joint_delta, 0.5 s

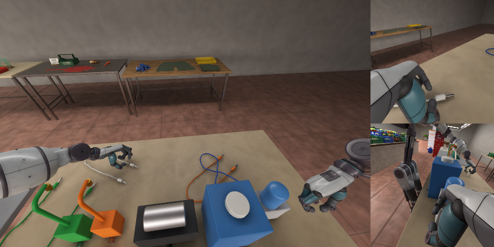R joints 86 105 -103 117 124 -76 -78, 229 -498 994, -37 5 -93, 12 99 0, 10, tips 24 36 133, 26 80 135, 9 54 93. L joints 73 66 -96 98 108 -23 -4, 604 277 867, -18 -42 -89, -92 39 1, 13, tips 24 -34 133, 26 -82 135, 9 -54 92. Torso joints 559. Base. Camera 124 -9 1548, 75 -9 -65, -11 -99 0

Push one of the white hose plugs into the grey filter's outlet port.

R500500500500500500500499t500500500i500501500m500500500 L498479468501461546539497t500496500i500502500m500500500 B500500500
